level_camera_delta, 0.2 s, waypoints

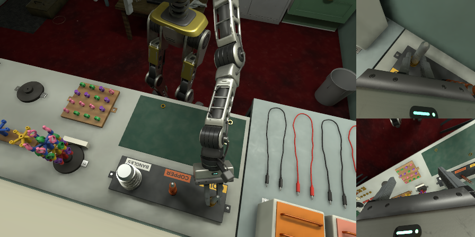R -184 359 570, 0 100 0, 86 0 -51, 110. L 115 679 83, 7 71 -70, -100 0 -9, 24. Base. Camera 759, 1 88 48, 100 -1 0

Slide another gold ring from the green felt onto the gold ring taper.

R500500500 L500500500500500500515 B500500500
